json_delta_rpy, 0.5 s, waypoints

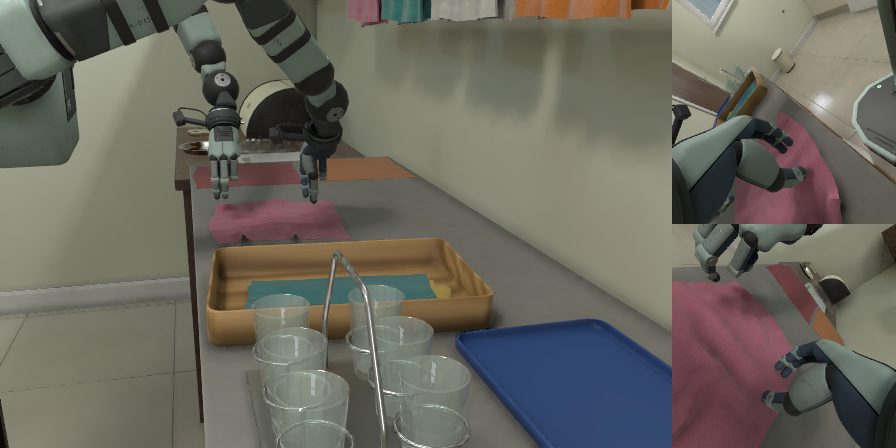R 516 15 55, 0 -1 -100, 10 99 -1, 30, tips 12 18 104, 20 61 106, 5 60 105, -8 34 56. L 362 91 55, 0 -1 -100, 10 100 -1, 30, tips 13 -18 104, 20 -61 105, 5 -60 105, -8 -34 56. Base. Camera 236 -1071 342, 28 92 -29, 96 -29 0

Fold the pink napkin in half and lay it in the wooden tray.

{"right": {"position": {"x": 33.1, "y": 14.7, "z": -4.3}, "rotation": {"roll": 0.0, "pitch": -0.1, "yaw": -1.3}, "thumb": {"thumb_x": 0.7, "thumb_y": -0.7, "thumb_z": 0.2}, "index": {"index_x": 0.0, "index_y": 0.2, "index_z": 0.0}, "middle": {"middle_x": 0.0, "middle_y": 0.2, "middle_z": 0.1}, "ring": {"ring_x": 0.0, "ring_y": 0.0, "ring_z": -0.7}}, "left": {"position": {"x": -4.7, "y": -34.7, "z": -3.1}, "rotation": {"roll": -0.1, "pitch": 0.0, "yaw": -0.5}, "thumb": {"thumb_x": -0.4, "thumb_y": -0.1, "thumb_z": 0.1}, "index": {"index_x": 0.0, "index_y": -0.1, "index_z": 0.0}, "middle": {"middle_x": 0.0, "middle_y": -0.2, "middle_z": 0.0}, "ring": {"ring_x": 0.8, "ring_y": 0.0, "ring_z": -0.5}}, "base": {"forward": -0.1, "left": -0.4, "turn_left": 0.0}}
